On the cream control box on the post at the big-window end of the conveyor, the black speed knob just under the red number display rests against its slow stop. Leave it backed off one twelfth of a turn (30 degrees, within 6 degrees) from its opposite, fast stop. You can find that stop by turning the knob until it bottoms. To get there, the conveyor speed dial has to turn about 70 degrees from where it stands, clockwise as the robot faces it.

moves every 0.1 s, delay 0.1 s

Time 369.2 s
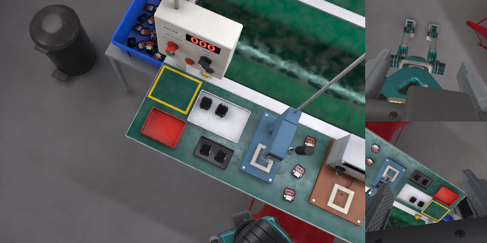C577 R530688235500600500406500466094e576656183 L440671218500600500594500533094e387649179

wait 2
R499501501500501501500
R498502503501501504500
R496503506502502506500e504505499
R494505509503503508500e504505498
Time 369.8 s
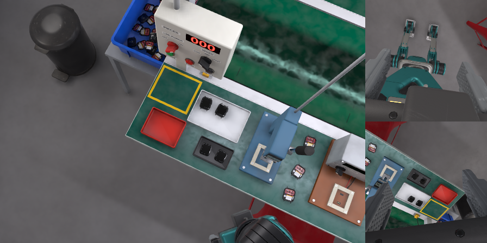C577 R529689237495600501405496468094e577658183 L440671218500600500594500533094e387649179

R492505511504504511500e506509498
R491505513504504514500e508512499
R489505515504505516500e509514500
R487504518505507518500e510516500
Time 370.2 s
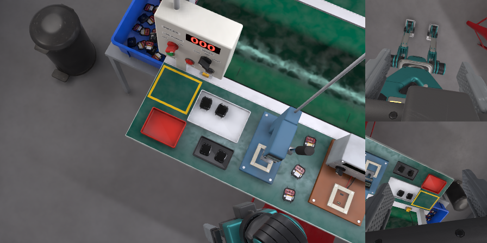C577 R525691242475597508406478474094e580663182 L440670218500600500594500533094e387649179

R485503520506507519500e510518500
R484501523506508521500e510520501
R483498526505509524500e510522502
R482495528505510526500e509524504
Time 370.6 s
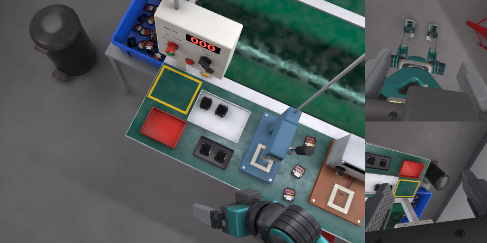C577 R518692252447582520415450482094e584671183 L440671218500600500594500534094e387649179

R482493529505511527500e509527505
R483490531504512528500e508527506
R484488533503512530500e506527508
R485486534503512531500
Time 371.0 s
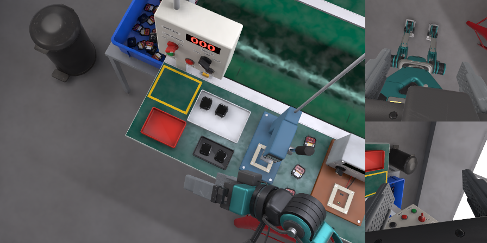C577 R510688266422552535442419492094e588683186 L440670217500600500594500533094e387649179

R486484535502513531500
R488483536500513532500
R490484537499513532500
R492486537498514531500
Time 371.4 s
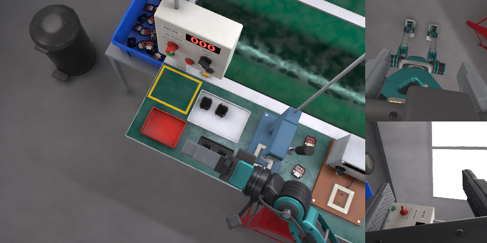C577 R505681282415512552485401499094e587695193 L440671218500600500594500534094e387649179

R492488536496514531500e493528521
R493491534495513530500e490524522 Le500498500
R493495533494513529500e488519524
R493499531494513527500e486516524
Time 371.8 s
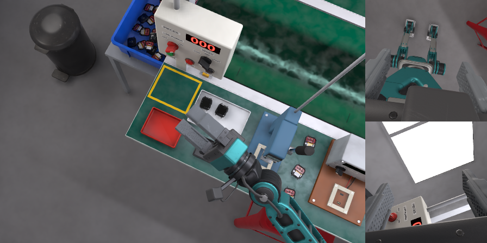C577 R501677297429481568531405506094e583705203 L440671218500600500594500534094e387649179

R493504529493514524500e484515524
R494508527492514522500e483510524
R494514524491515519500e482508523
R494517521491515517500e481508522
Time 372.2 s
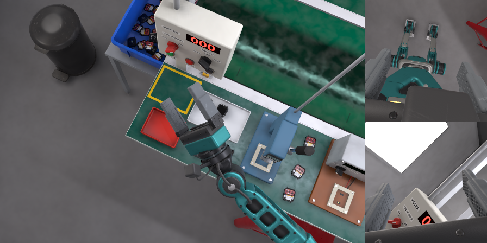C577 R498680309454470584563422506094e575711213 L440671218500600500594500533094e387649179

R495522518490516514500e481504521
R496524514490516511500e481501520
R496525510491516508500e481500519
R497526506491516505500e480500518
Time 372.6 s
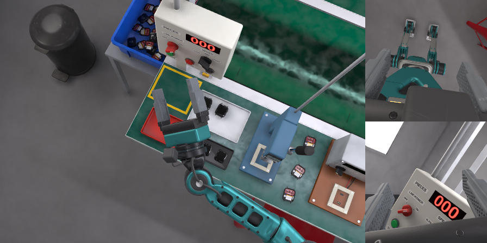C577 R496690316481477595576435500094e567712222 L440671218500600500594500534094e387649179

R498526502490516503500e480497517
R499525499491516502500e482495515
R500523496492515501500e482494514
R500521493493514499500e482494513
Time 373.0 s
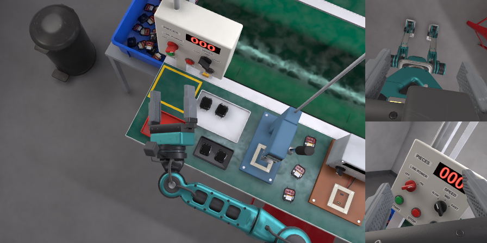C577 R495701315504490599577437490094e559710229 L440671218500600500594500533094e387649179

R501518491493514498500e485493511
R502516490494513497500e485493510
R502513490495512497500e485495509
R503510489496511497500e486494508
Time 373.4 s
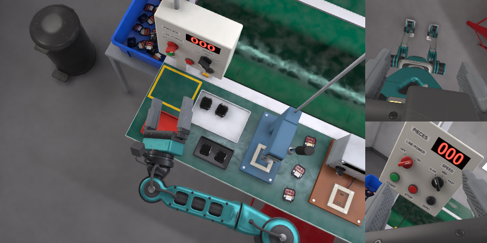C577 R496709311524498597571432481094e552707233 L440670218500600500594500533094e387649179

R503508489497510496500e487495507
R503506490497509496500e488496506
R503504491498508497500e490495505
R503503492499506497500e492493504
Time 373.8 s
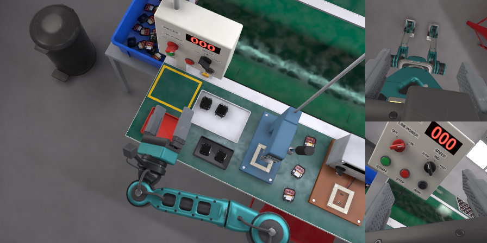C577 R497711306537500593564428474094e547705235 L440671218500600500594500533094e387649179

R502502493499505498500
R501501495499504499500
R501501497499502499500
hold
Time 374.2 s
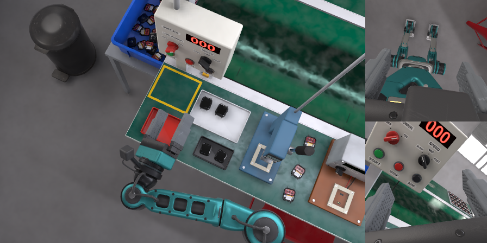C577 R498712304542500591561426472094e546704236 L440671218500600500594500534094e387649179

hold
hold
R501500503500500500491
R503500506500500500482
R504501508
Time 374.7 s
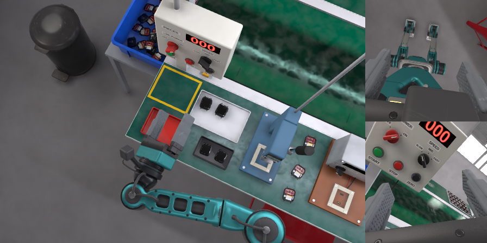C577 R498712305542500591561426472093e546704236 L440671218500600500594500533094e387649179

R505502510500500500477
R507502513
R508502515500500499486
R508502516
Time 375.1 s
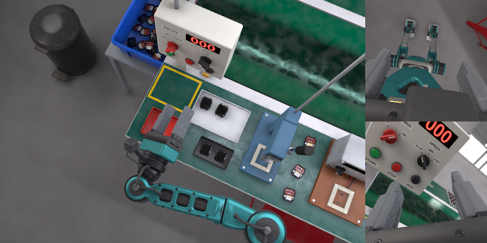C577 R501713310542500591560425472062e547704236 L440671218500600500594500533094e387649179

R508503516500500499490
R508503516
R508503516499500500490
R509502516
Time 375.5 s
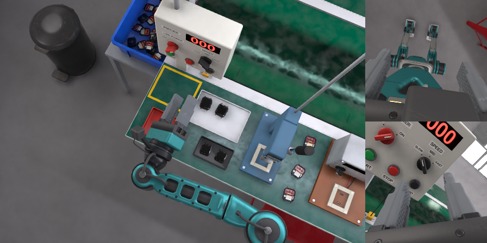C577 R505714317543500590559425472043e547705236 L440671218500600500594500533094e387649179

R509502516500499499492
R509503516
R509503516
R508502516
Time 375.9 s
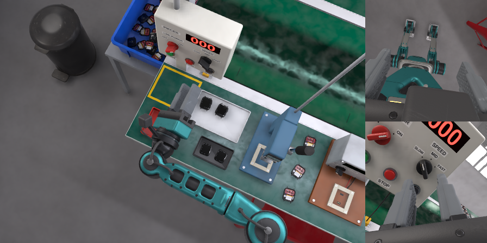C577 R509715325542500591559424472031e547705236 L440671218500600500594500534094e387649179

R508502515499500500500
R507502513
R506501511500500499500
R504501508
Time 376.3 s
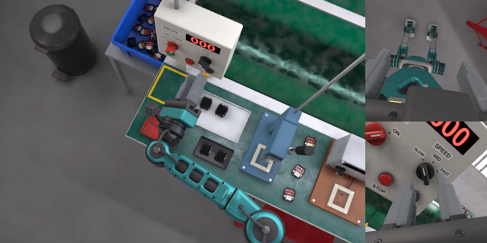C577 R512716331542500591559424473031e546705236 L440671218500600500594500534094e387649179

R503501506
hold
hold
R500500500
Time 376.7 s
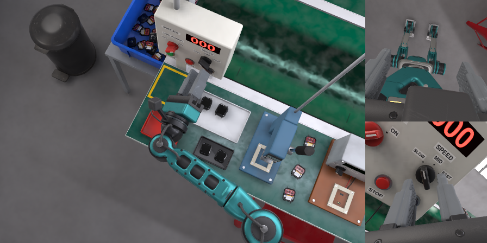C577 R513716333542500591558423473031e545706236 L440671218500600500594500534094e387649179

hold
hold
R501500502
R502500504500500500497
R502500505
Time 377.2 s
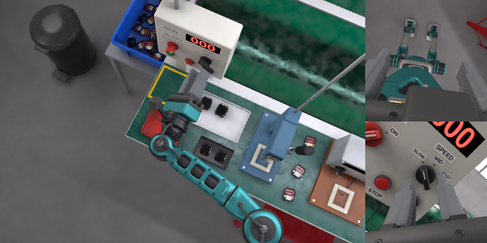C577 R513716334542500591558423473031e545706236 L440671218500600500594500534094e387649179

R502500505
R502500504
R502500504500500500496
R502500505
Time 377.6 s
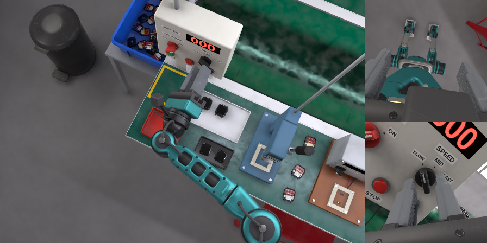C577 R514716336542500591558423473024e544706237 L440671218500600500594500533094e387649179

R502500505
R502500505
R502500504500500500496
R503500504
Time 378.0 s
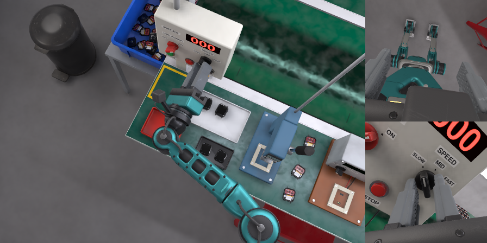C577 R515716338542500591558423473020e543706237 L440671218500600500594500533094e387649179

R503500504
hold
R500500501
hold
hold
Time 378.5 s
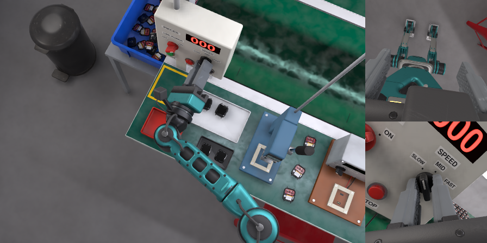C577 R516716340542500591558423473020e543706237 L440671218500600500594500534094e387649179

R500500500500500500480
hold
hold
hold
hold
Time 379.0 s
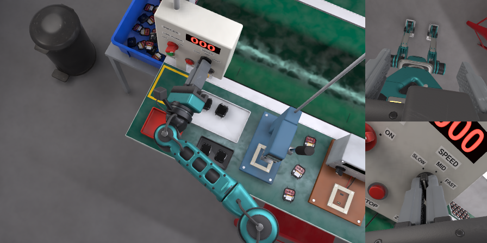C577 R516717340542500591558423473009e543706237 L440671218500600500594500534094e387649179

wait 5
R501499499
hold
hold
R501499499501500502500
R501499499502500504500
R501499499503500506500
R501499499504500508500
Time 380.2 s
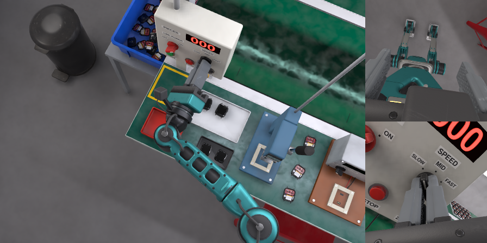C577 R516717340542500591561426471009e543706237 L440671218500600500594500534094e387649179

R501498499504500509500
R501498499505500510500
R501498499505500511500e501498500
R501498499505500511500
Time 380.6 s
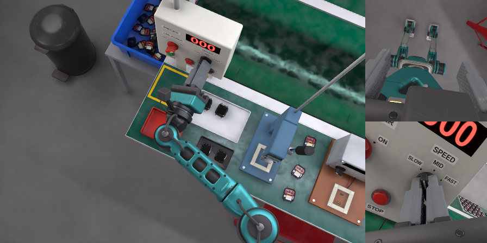C577 R516716340542500591571437467009e543707237 L440671218500600500594500534094e387649179

R501498499505500510500
R501498499505500510500
R501498499505500511500
R501498499505500511500
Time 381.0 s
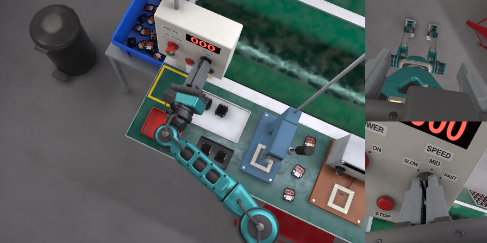C577 R516716340542500591579452463009e543708237 L440671218500600500594500533094e388649179

R501498499505500511500
R501498499505500511500
R501499499505500511500
R501499499505500510500
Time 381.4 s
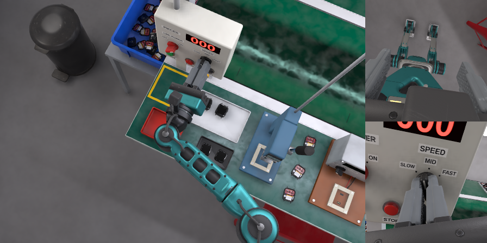C577 R516716340542500591586468460009e543709237 L440671218500600500594500533094e388649179

R501499499505500510500
R501499499505500511500
R501499499505500511500
R501499499505500510500
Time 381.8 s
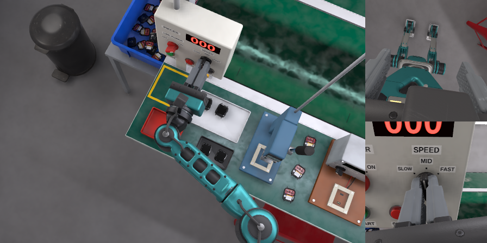C577 R516716340542499591590485458009e543711237 L440671218500600500594500533094e388649179

R501499499505500510500
R501499499505500511500
R501499499505500511500
R501499499505500510500
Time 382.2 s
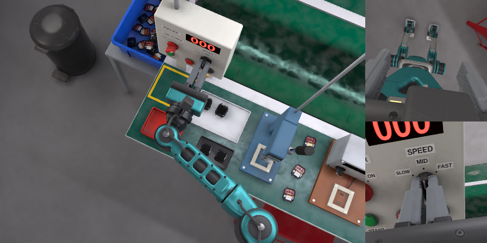C577 R516716340542499591591502458009e543712236 L440671218500600500594500534094e388649179

R501499499504500510500
R501499499505500511500
R501499499505500511500
R501499499505500511500
